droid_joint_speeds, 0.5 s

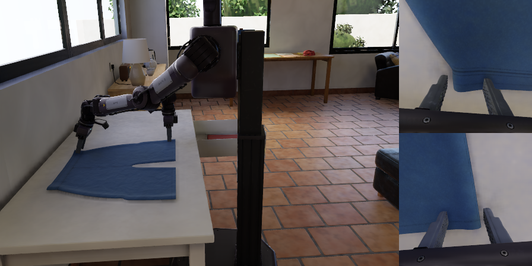R joints 56 59 -91 124 -73 -31 -40, 296 -205 201, 0 0 -100, 17 -99 0, 52. L joints 50 -15 -30 30 0 -65 42, 687 -10 203, 34 7 -94, -18 98 1, 52. Torso joints 760. Base. Camera -71 1441 771, 12 -94 -31, -99 -12 -2

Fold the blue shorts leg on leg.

[-0.02, -0.01, -0.01, -0.03, 0.04, -0.02, -0.04, 0.53, 0.06, -0.03, 0.02, -0.15, 0.00, 0.08, 0.00, 0.53, 0.000, 0.000, 0.000, 0.000]
